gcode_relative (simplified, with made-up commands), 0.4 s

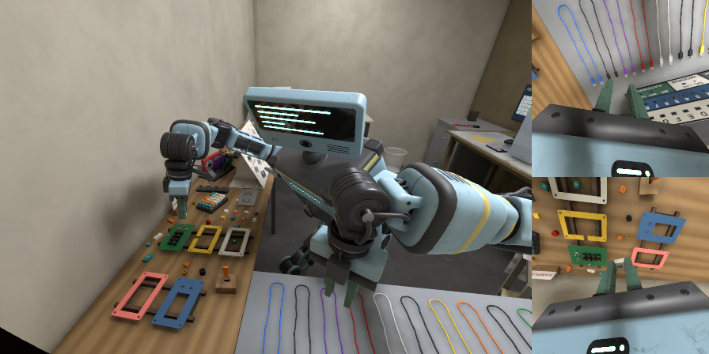R 599 -72 223, 10 -4 -99, 36 93 -1, 17. L 434 383 251, -1 0 -100, -34 94 0, 26. Base. Camera 699 560 645, -47 -75 -46, -85 53 -1

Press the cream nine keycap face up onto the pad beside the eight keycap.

T1 G91 G1 X-25.8 Y17.8 Z79.2 A-1.2 B-2.6 C-3.1 S0.0
